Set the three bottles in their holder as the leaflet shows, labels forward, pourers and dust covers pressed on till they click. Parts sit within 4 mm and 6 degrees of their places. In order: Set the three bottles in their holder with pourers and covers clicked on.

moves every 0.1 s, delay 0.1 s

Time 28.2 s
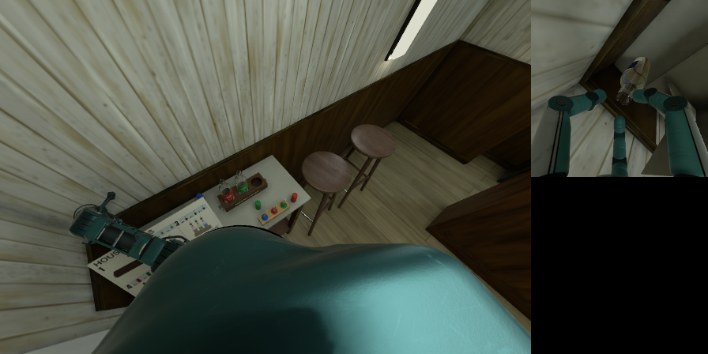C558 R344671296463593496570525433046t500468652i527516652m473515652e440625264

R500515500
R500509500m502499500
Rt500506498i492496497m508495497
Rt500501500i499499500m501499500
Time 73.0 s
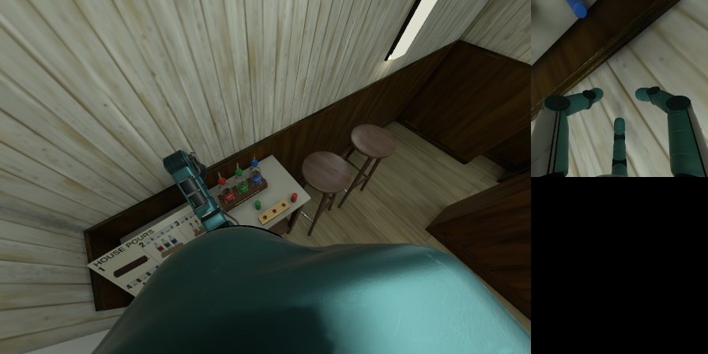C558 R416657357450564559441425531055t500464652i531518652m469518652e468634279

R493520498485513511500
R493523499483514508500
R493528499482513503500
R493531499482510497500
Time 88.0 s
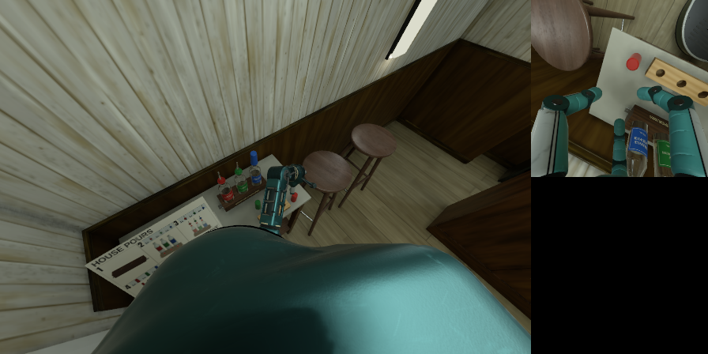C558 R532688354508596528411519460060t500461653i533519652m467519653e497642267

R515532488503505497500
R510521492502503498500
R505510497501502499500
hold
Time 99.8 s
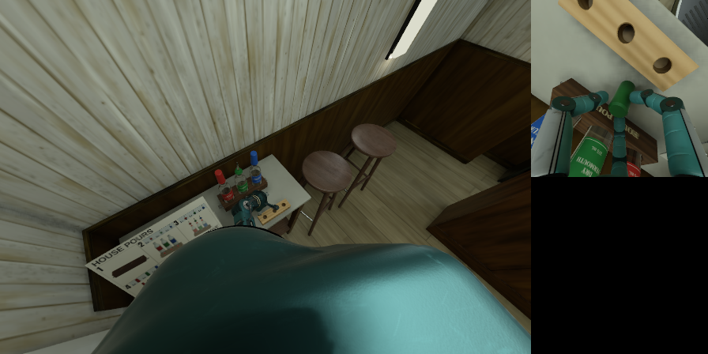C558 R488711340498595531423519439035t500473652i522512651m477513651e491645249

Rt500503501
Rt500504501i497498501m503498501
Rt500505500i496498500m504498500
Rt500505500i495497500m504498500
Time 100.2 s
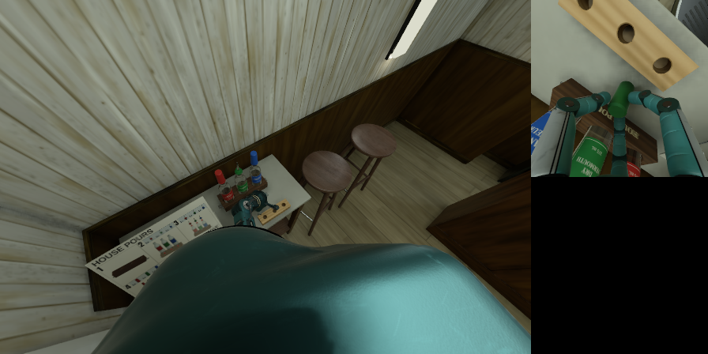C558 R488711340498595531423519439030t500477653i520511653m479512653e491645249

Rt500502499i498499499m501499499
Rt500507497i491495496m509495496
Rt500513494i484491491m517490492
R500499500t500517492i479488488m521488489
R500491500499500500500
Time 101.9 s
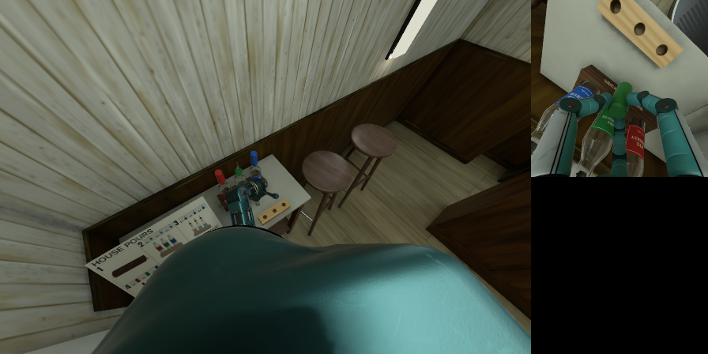C558 R486683344498596529425518436026t500479652i518510652m481511652e490645255

R489439512501496500500
R488440513500496500500
R486441515498495500500
R483443517496495500500
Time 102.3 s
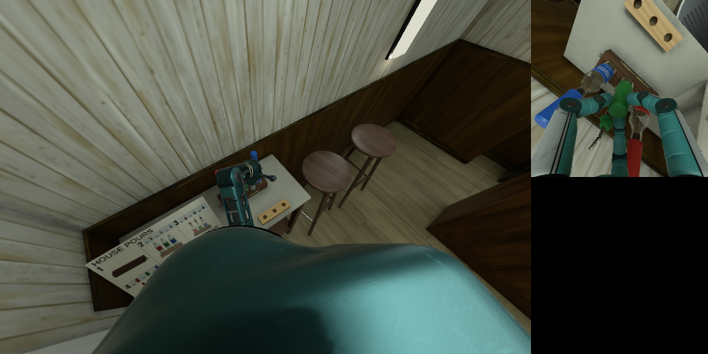C558 R481657350497595531429519432026t500479652i518510652m481511652e485641270

R478451521495494500500
R474462522495493499500
R477479519497495499500
R482492515499496500500
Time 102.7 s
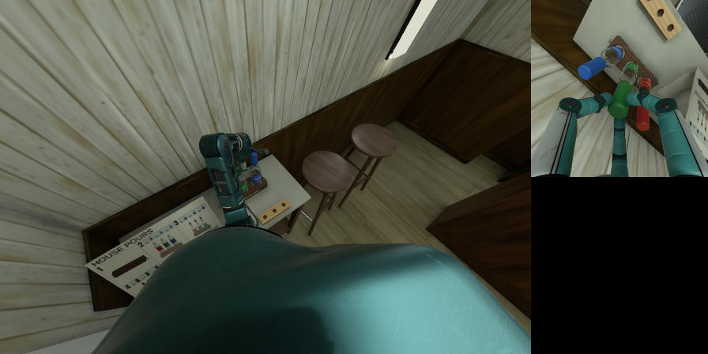C558 R471637358495597524436515425026t500479652i518510652m481511652e477631289

R491498508
R498499502
hold
hold
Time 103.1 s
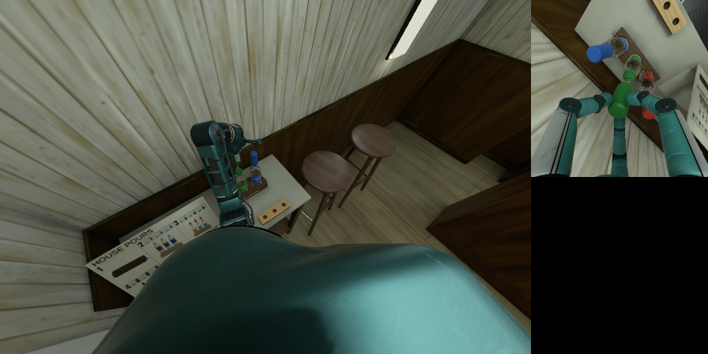C558 R468636361494597523438515423026t500479652i518510652m481511652e476630291

R500509500
R499518500
R499524500
R500525500
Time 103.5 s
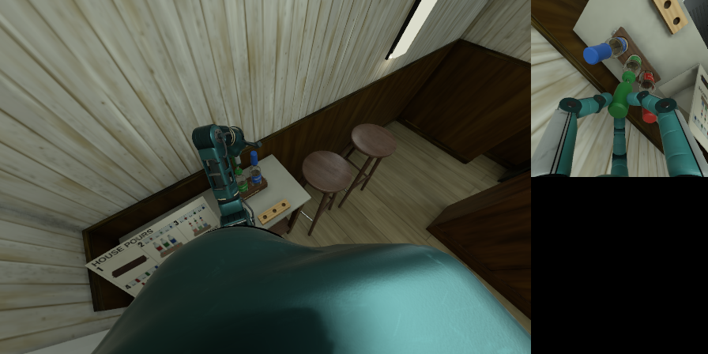C558 R468642361494597523438515423026t500479652i518510652m481511652e477632287

R500522500
R500517500
R500513500
R500511500
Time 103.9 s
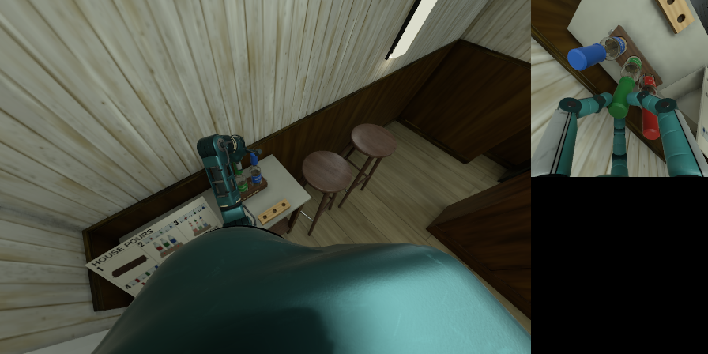C558 R468651361494597523438515423026t500479652i518510652m481511652e479635283

R500510500
R500510500
R500510500
R500512499
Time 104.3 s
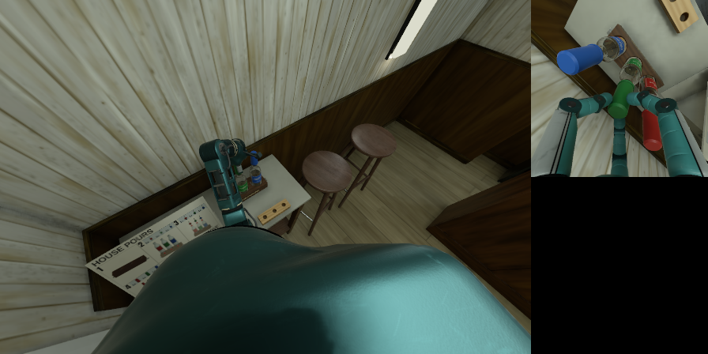C558 R468654362494597524438515423026t500479652i518510652m481511652e479636282

R500512499
hold
hold
R500506500t500508497i490494496m510494496
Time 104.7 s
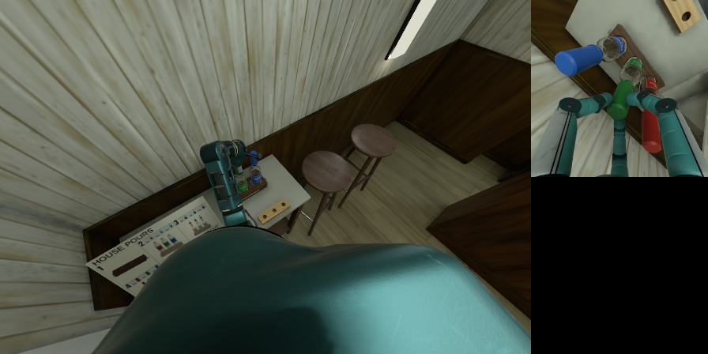C558 R468655362494597525438516423026t500479652i518510651m481511652e479636282

R500501500t500499500i500500501m500500501
R499501501i501500500m499500500
Rt500499500i501501500m499501500
R500501499t500498499i501501499m499501499
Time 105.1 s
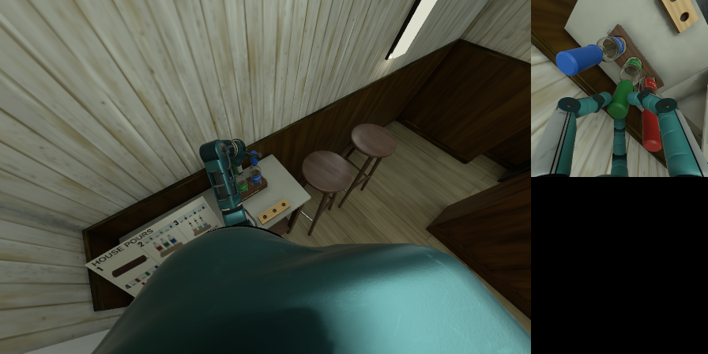C558 R468654361494597524438515423029t500477652i519511652m479512652e479636281

Rt500497500i502501500m498501500
Rt500492500i508504500m493504500
Rm494503500
hold
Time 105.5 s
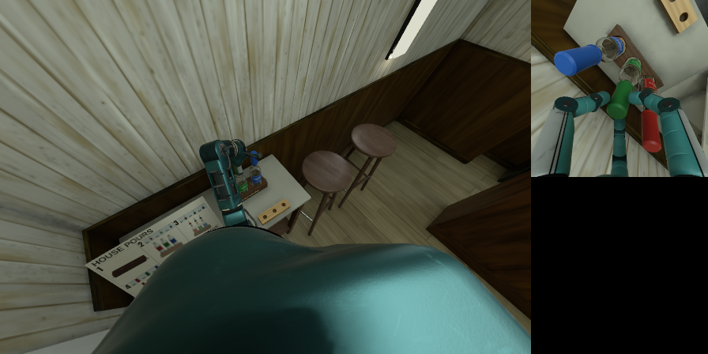C558 R468654361494597524438515423039t500471652i523513652m475514652e479636281

hold
R500500500
R500498500t500498500i502501500m498501500
R500488500
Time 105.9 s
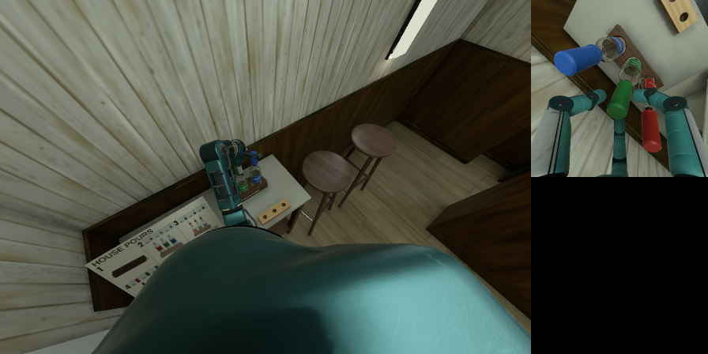C558 R468654361494597523438515423047t500468652i527516652m473516652e479636281

R501478500t500497500i503502500m497502500
R504477496500501500500t500492500i507504500m493504500
R510481490501503500500t500490500i509505500m492505500
R522489481502507501500
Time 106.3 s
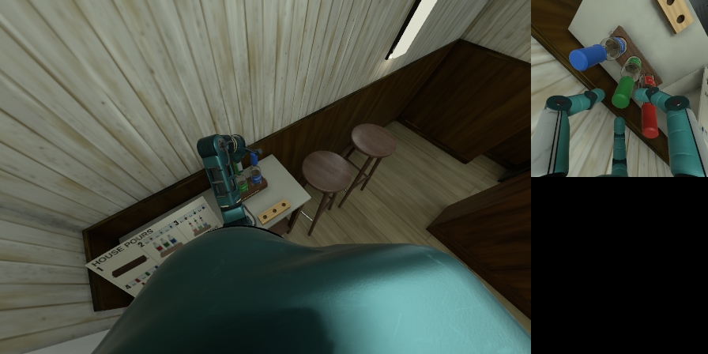C558 R469646360494597524437515424058t500462652i532519652m468519652e479634284

R534498472503511501500
R543507466504515501500
R547514464503517501500
R547519463502519502500
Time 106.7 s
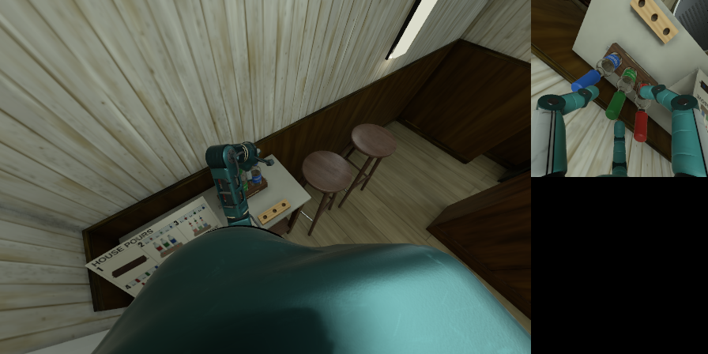C558 R485646348498595530424518437070t500457652i538522652m463521652e486641271

R546521464501520502500
R542521467501519501500
R536518470502517500500
R527513477502513500500
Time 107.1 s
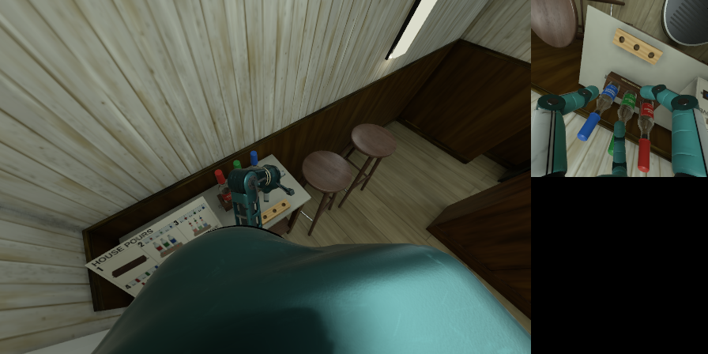C558 R504655332503595532409516462070t500457652i538522652m463521652e492645254

R518509485501508500500
R508505493500504499500
hold
hold
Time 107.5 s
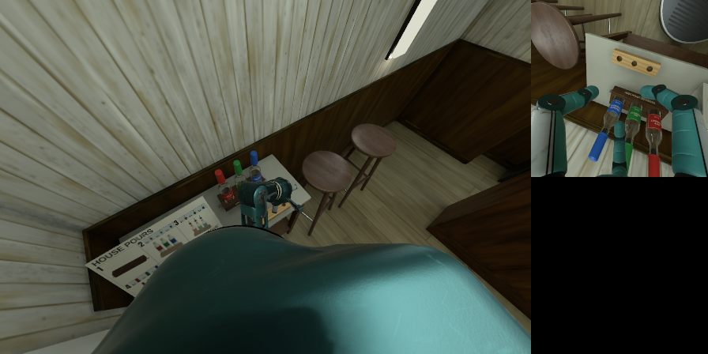C558 R510658327507594534405517472070t500457652i538522652m463521652e492645249

R500500500500500500500
hold
hold
R500500500
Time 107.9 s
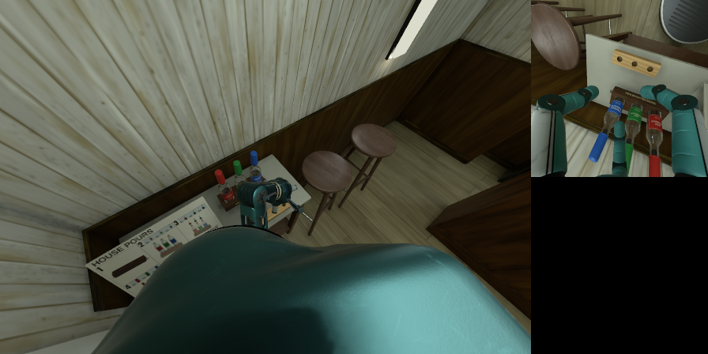C558 R510658326507594534405517472070t500457652i538522652m463521652e492645248

hold
hold
hold
hold
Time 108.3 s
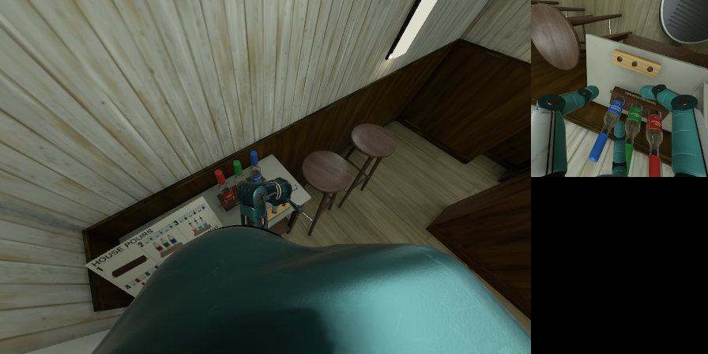C558 R510658326507594534405517472070t500457652i538522652m463521652e492645248

hold
hold
hold
hold
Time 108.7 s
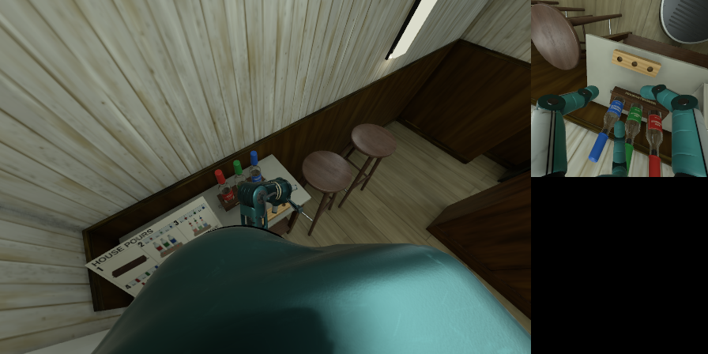C558 R510658327507594534405517472070t500457652i538522652m463521652e492645249

hold
hold
hold
hold
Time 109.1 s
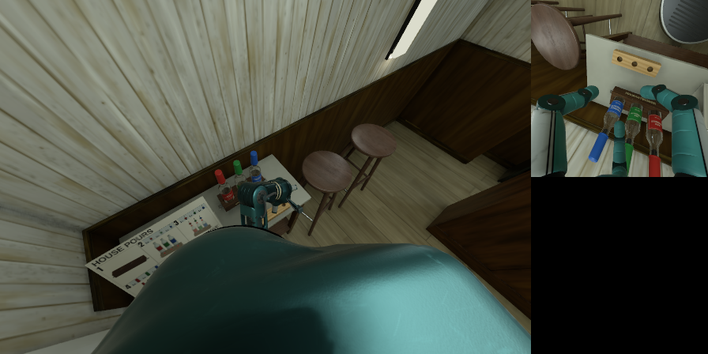C558 R510658327507594534405517472070t500457652i538522652m463521652e492645249

done
